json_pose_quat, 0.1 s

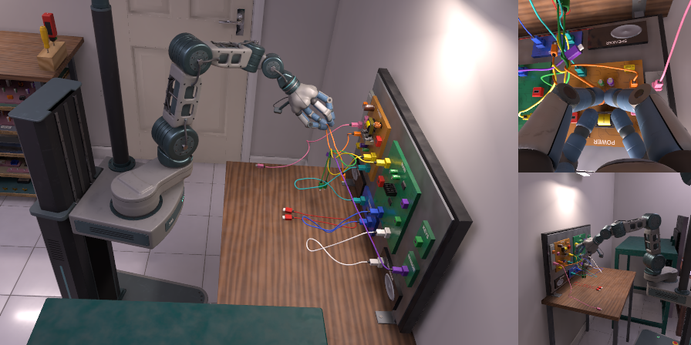R 590 350 314, 77 0 -64, 46 71 54, 20, tips 0 -13 159, 12 0 158, 0 26 158, -25 0 157. Base. Camera 528 -918 1068, -9 78 -62, 98 18 9
{"arm": {"position": [0.590, 0.350, 0.314], "rotation": [0.391, 0.348, 0.837, 0.161], "gripper": 0.020, "thumb": [0.000, -0.013, 0.159], "index": [0.012, 0.000, 0.158], "middle": [0.000, 0.026, 0.158], "ring": [-0.025, 0.000, 0.157]}, "base": [0.000, 0.000, 0.000]}

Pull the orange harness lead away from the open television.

{"arm": {"position": [0.588, 0.354, 0.318], "rotation": [0.391, 0.348, 0.837, 0.162], "gripper": 0.016, "thumb": [0.000, -0.010, 0.158], "index": [0.007, 0.000, 0.156], "middle": [0.000, 0.026, 0.157], "ring": [-0.026, 0.000, 0.157]}}
